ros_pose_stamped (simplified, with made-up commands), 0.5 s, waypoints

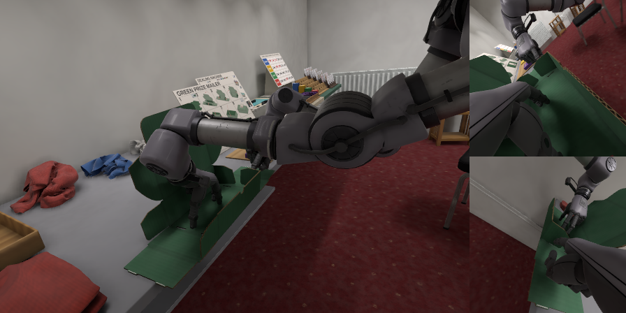R 520 -235 791, 6 0 -100, 47 88 2, 0, tips 31 82 89, 30 139 102, 5 40 64, -11 38 58, -27 36 55. L 635 2 795, 10 -5 -99, 21 98 -2, 96, tips 15 10 123, 25 -100 126, 5 -106 125, -11 -40 66, -27 -38 59. Base. Camera 394 534 1150, 25 -90 -36, -97 -23 -11
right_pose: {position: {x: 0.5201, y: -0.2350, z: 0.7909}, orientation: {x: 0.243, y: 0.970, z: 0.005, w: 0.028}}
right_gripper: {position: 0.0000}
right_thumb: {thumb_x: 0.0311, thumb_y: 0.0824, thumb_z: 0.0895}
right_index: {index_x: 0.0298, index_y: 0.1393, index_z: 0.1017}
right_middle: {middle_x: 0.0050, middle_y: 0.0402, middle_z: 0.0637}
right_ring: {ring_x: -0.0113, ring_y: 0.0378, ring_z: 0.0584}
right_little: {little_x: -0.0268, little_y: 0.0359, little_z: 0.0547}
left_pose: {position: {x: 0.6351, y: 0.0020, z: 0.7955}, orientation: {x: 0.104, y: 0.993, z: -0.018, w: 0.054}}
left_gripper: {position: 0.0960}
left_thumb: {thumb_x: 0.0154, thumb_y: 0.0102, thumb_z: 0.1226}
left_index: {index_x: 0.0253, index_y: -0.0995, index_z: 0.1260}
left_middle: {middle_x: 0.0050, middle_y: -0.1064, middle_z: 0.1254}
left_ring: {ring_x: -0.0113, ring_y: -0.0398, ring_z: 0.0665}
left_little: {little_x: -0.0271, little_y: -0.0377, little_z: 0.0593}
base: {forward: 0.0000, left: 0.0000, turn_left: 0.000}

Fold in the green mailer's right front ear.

right_pose: {position: {x: 0.5513, y: -0.2112, z: 0.7944}, orientation: {x: 0.119, y: 0.987, z: -0.012, w: 0.106}}
right_thumb: {thumb_x: 0.0306, thumb_y: 0.0826, thumb_z: 0.0887}
right_index: {index_x: 0.0311, index_y: 0.1497, index_z: 0.0879}
right_middle: {middle_x: 0.0050, middle_y: 0.0407, middle_z: 0.0639}
right_ring: {ring_x: -0.0108, ring_y: 0.0378, ring_z: 0.0583}
right_little: {little_x: -0.0270, little_y: 0.0358, little_z: 0.0548}
left_pose: {position: {x: 0.6301, y: 0.0043, z: 0.7837}, orientation: {x: 0.105, y: 0.993, z: -0.012, w: 0.051}}
left_gripper: {position: 0.0830}
left_thumb: {thumb_x: 0.0164, thumb_y: 0.0079, thumb_z: 0.1231}
left_index: {index_x: 0.0244, index_y: -0.0904, index_z: 0.1277}
left_middle: {middle_x: 0.0050, middle_y: -0.1063, middle_z: 0.1255}
left_ring: {ring_x: -0.0113, ring_y: -0.0398, ring_z: 0.0664}
left_little: {little_x: -0.0269, little_y: -0.0374, little_z: 0.0600}
base: {forward: 0.0001, left: -0.0001, turn_left: 0.000}
